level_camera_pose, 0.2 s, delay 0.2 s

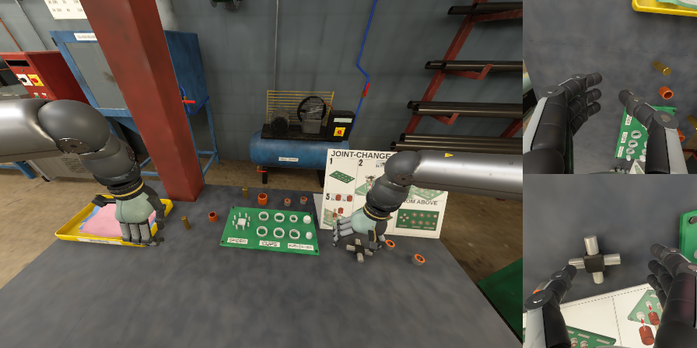R 308 528 317, -3 100 0, -95 -3 31, 96, tips 0 -55 147, 23 59 147, 0 59 147, -23 60 146. L -282 405 277, 0 100 0, 9 0 100, 23, tips 0 21 145, 23 -19 146, 0 -19 146, -23 -19 146. Base. Head 6 37. Camera 560, 0 61 79, 100 0 0
R577632329497600500405497531096t500500500i500500500m500500500r500500500 L429601319500600500509500600023t500500500i500500500m500500500r500500500 B500500500 E500500

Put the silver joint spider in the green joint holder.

R583631328496600500406496534103t500494498r500500501 Li500501500
